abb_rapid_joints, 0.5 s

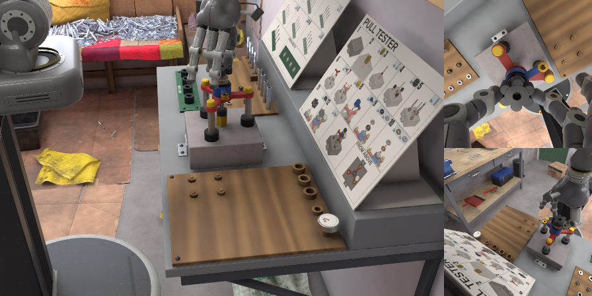R joints 4 13 -4 118 -15 57 109, 505 -54 236, -1 -2 -100, -68 -74 2, 42, tips 0 -36 176, 30 94 176, 0 30 178, -30 96 176. Torso joints 777. Camera 220 -1124 716, 22 81 -55, 97 -26 0
MoveAbsJ [3.5,12.9,-4.2,118.4,-14.9,57.3,109.4], vmax, fine, tool0;
g_MoveTo 42.0;
Set_thumb [0.0,-35.6,175.9];
Set_index [30.3,94.2,175.9];
Set_middle [0.0,29.7,178.2];
Set_ring [-30.3,96.2,176.1];
Set_torso [777.1];

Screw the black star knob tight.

MoveAbsJ [-3.7,13.4,-12.3,118.0,-12.1,58.4,160.3], vmax, fine, tool0;
g_MoveTo 27.5;
Set_thumb [0.0,-24.3,173.2];
Set_middle [0.0,11.2,172.2];
Set_ring [-30.3,95.8,176.3];
